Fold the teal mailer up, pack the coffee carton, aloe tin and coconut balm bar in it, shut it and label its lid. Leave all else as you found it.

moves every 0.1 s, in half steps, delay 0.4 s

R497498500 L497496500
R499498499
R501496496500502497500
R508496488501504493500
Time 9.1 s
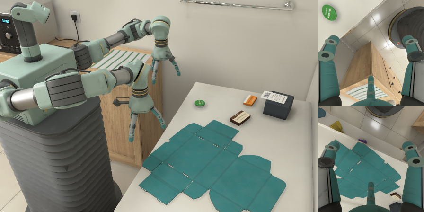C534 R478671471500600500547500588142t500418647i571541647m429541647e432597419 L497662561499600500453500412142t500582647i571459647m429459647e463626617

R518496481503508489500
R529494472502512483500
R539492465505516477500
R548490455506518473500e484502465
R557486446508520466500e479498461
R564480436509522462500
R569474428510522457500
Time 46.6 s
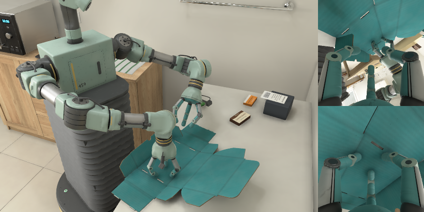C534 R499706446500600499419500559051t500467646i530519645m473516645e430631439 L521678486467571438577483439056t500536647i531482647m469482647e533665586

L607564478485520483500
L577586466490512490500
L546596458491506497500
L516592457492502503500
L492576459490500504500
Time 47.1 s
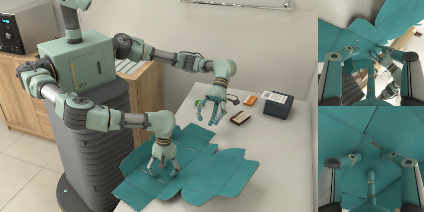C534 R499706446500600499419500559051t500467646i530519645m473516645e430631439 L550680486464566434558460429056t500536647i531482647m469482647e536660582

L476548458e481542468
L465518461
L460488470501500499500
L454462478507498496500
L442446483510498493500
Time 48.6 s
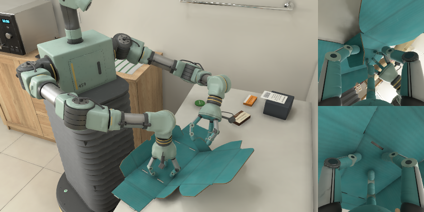C534 R499706446500600500419500559051t500467646i530519645m473516645e430631439 L535688464468571438552458425057t500536647i533482647m469482647e533665564

L498506493i500499500
L505478521501500499500
L511450549503500497500e516478535
L523432577510500493500i501499501e527458550
L528426598512500487500i502499501
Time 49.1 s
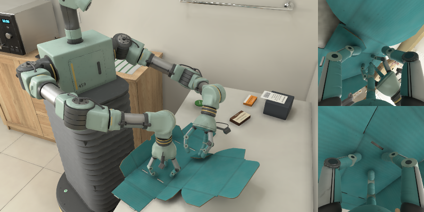C534 R499706446500600500419500559051t500467646i530519645m473516645e430631439 L531693455469573439551459425054t500536647i529483646m469482647e531667557

L521428614504500487500
L510432626491500489500i501500500
L500436633481502491500
L496442623479502493500
L494458585484504496500
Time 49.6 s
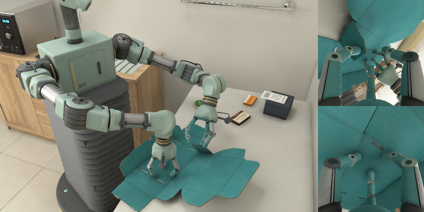C534 R499706446500600499419500559051t500467646i530519645m473516645e430631439 L533685465472576441550460424055t500536647i530482647m469482647e534662565

L494476544491502497500
hold
R497526503 L499498501
hold
hold
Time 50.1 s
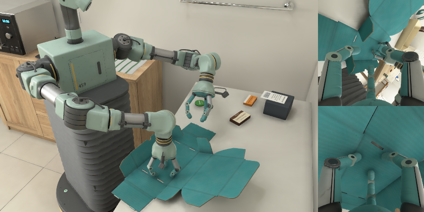C534 R499706446500600499419501559051t500467646i530519645m473516645e430631439 L535673489477572435547449428056t500536647i531482647m469482647e535658591

hold
R501492501503498497500 L471512525490500496500
R508464500503498494500 L443522551480498492500
R525448494507500484500 L421530571473498488500
R541440489508502474500t500498500m497501500 L411526579471498487500
R544452486509504470500m498501500 L415522571474498489500
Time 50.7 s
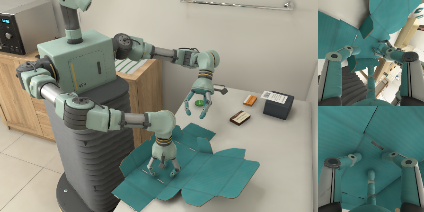C534 R499706446500600499419500559051t500467646i530519645m473516645e430631439 L534672491477571434546448428056t500536647i531482647m469482647e535658593

R542470485511504471500 L428518558476500494500
R539482485511504474500 L442516547477500498500e463456589
R539488485509504476500 L452516542479500499500
R541488486506504476500 L456520538479498499500
R539486488506504476500 L454524534477500501500e466480553
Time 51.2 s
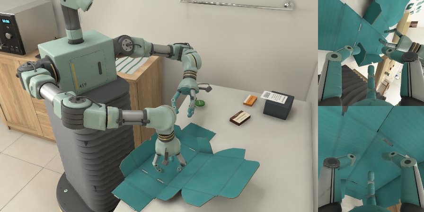C534 R505698444512599504420508559056t500464646i531518647m469518646e429628437 L521678504484560422543433439056t500536647i531482647m469482647e527658616

R539486488506502476500 L456530532476500502500e454522548
R542488485508502474500 L460540528477498503500e442566541
R550494482509504470500 L469566512e443598523
R555508480509504470500 L476582496490498502500
R549530478508504477500 L484566490
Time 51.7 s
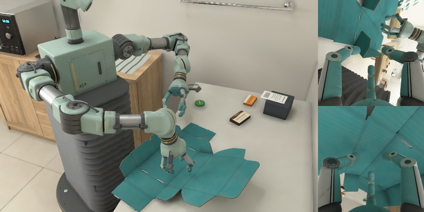C534 R514696442528595509423517562056t500464646i531518647m469518646e427632436 L512681511485548414543424451056t500536647i531482647m469482647e520649631

R535544478 L488538492
R519536485
L500502494503500497500
L515500481506500494500
R493490504 L532498464511500491500
